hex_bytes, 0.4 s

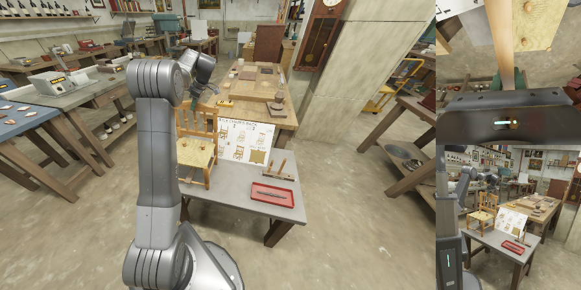R -133 374 723, -37 92 9, -24 0 -97, 22. Base. Head -43 42. Camera 816, 0 67 74, 100 0 0

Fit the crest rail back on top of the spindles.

8147FD82E800800800954800800800800800
